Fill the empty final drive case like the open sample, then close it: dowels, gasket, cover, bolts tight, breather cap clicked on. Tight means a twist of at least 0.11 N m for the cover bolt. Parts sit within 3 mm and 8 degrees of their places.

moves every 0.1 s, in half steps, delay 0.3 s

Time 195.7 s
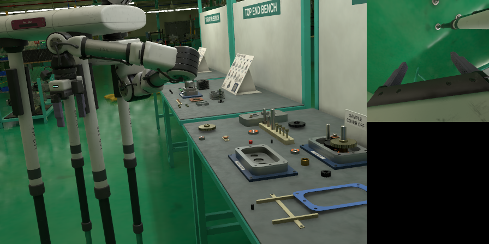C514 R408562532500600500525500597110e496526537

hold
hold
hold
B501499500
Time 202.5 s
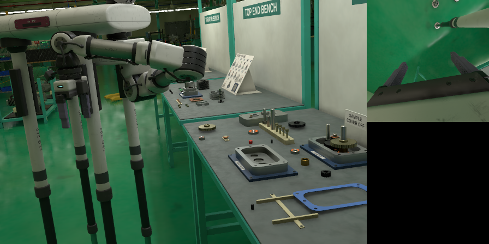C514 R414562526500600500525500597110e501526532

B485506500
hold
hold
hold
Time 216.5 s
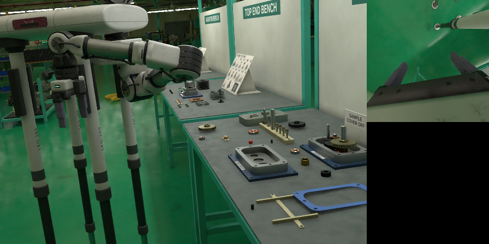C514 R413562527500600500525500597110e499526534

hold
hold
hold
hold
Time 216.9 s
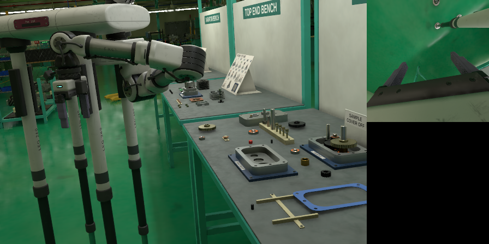C514 R414562526500600500525500597110e501526531

B499501500
B493505500
B484511500
B480514500
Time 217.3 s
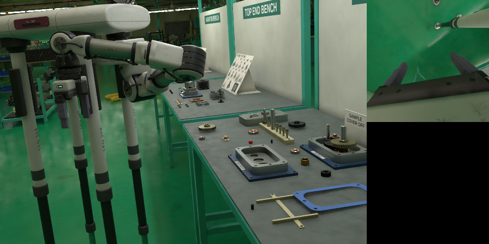C514 R414562526500600500525500597110e501526532

B485511500
hold
hold
hold
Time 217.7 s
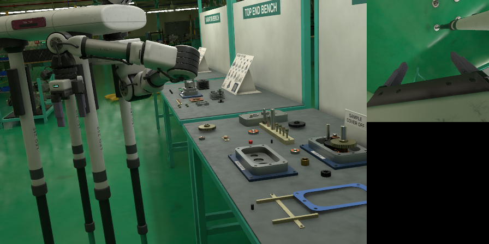C514 R408562532500600500525500597110e497526537

hold
hold
hold
hold
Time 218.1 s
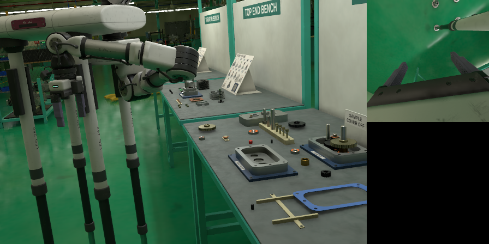C514 R409562532500600500525500597110e496526538

hold
B500499500
B502494500
B506487500
B508481500
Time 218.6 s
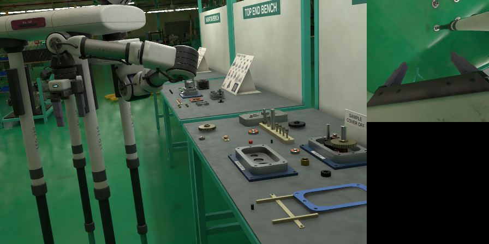C514 R408562533500600500525500597110e496526538

B507482500
B504490500
hold
hold
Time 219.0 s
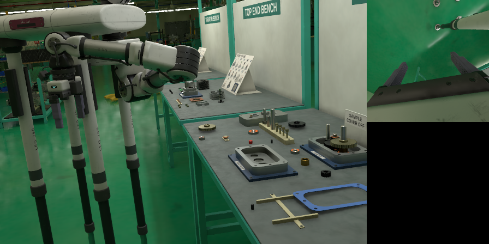C514 R410562525500600500525500597110e497526531

hold
hold
hold
hold
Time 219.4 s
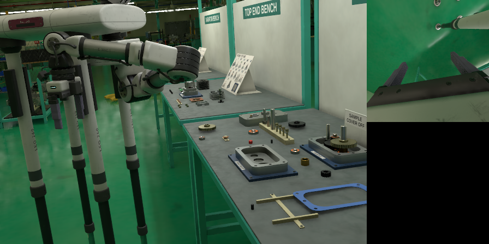C514 R410562525500600500525500597110e497526530

B500502500
B502508500
B504516500
B505520500
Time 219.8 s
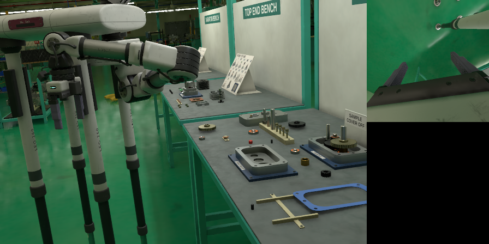C514 R410562525500600500525500597110e497526531

B504517500
B502509500
hold
hold
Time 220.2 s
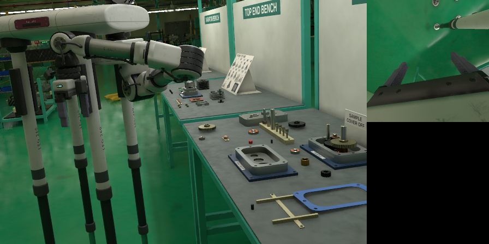C514 R413562531500600500525500597110e499526535

hold
hold
hold
B503498500
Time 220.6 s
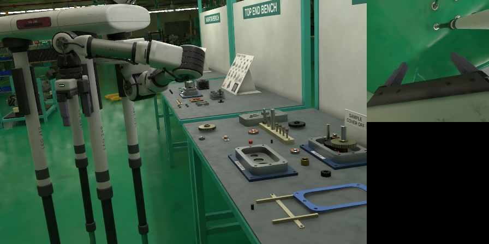C514 R413562532500600500525500597110e501526537

B512494500
B520490500
B519490500
hold
hold
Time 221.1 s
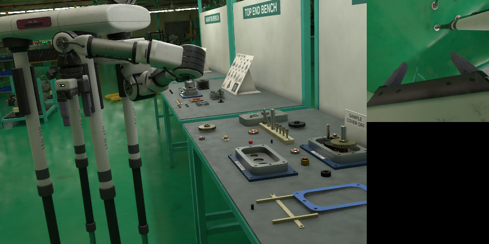C514 R414562531501600500525500597110e502526536

hold
hold
hold
hold
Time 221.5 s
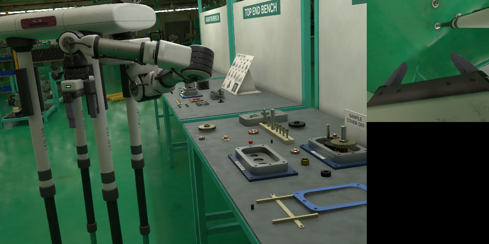C514 R419562527500600500525500597110e506526532

hold
hold
hold
B496502500
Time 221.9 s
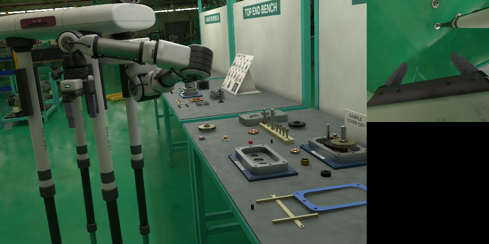C514 R419562527500600500525500597110e506526532

B487507500
B480512500
B481511500
B490506500
